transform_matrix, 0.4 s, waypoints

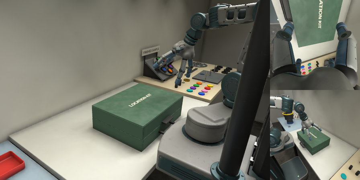R 316 -235 275, 41 0 -91, 65 -70 29, 160, tips 0 -93 157, 94 0 157, 0 94 158, -94 0 157. Base. Camera -92 680 563, 53 -76 -38, -81 -58 4
matrix: 0.643 0.648 0.407 0.316 0.709 -0.705 0.001 -0.235 0.288 0.288 -0.913 0.275; gripper: 0.160; thumb: 0.000 -0.093 0.157; index: 0.094 0.000 0.157; middle: 0.000 0.094 0.158; ring: -0.094 0.000 0.157
base: 0.000 0.000 0.000

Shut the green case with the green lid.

done
